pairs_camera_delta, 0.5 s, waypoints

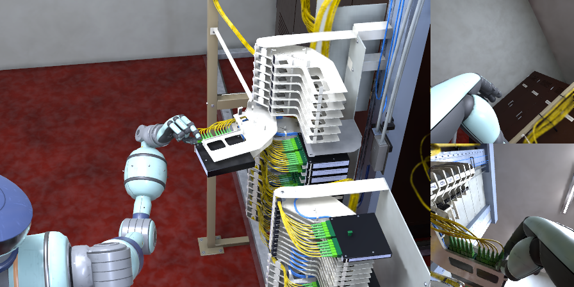R -48 -6 1925, 67 51 -54, 3 -75 -67, 0, tips 15 45 123, 16 61 124, 6 45 63, -10 43 56. L -642 -69 1819, 93 -26 25, 36 75 -56, 96, tips 15 12 123, 21 -106 124, 4 -106 125, -13 -107 122. Camera 2306, 1 -76 -65

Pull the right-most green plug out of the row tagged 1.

R: position x=-3 y=-4 z=+5 rotation rx=+0.1 ry=-0.6 rz=-0.4 thumb thumb_x=+4 thumb_y=+20 thumb_z=-14 index index_x=+5 index_y=-19 index_z=-13 middle middle_x=+0 middle_y=+0 middle_z=+6 ring ring_x=+0 ring_y=-1 ring_z=+5 | L: position x=+0 y=+0 z=+2 rotation rx=-0.1 ry=+0.0 rz=+0.0
